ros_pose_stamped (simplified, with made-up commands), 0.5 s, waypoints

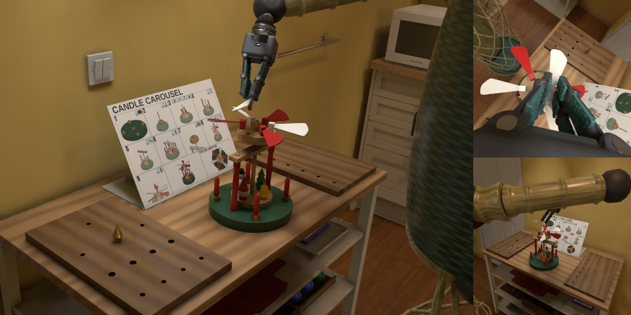R 634 -325 345, -4 51 -86, 100 8 0, 13. Base. Camera 143 893 752, 36 -84 -41, -91 -41 6
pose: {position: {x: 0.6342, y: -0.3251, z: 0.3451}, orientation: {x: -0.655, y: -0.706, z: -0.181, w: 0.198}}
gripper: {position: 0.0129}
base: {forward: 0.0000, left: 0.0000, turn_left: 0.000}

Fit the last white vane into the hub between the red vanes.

pose: {position: {x: 0.6192, y: -0.2851, z: 0.3169}, orientation: {x: -0.754, y: -0.599, z: -0.213, w: 0.169}}
gripper: {position: 0.0001}
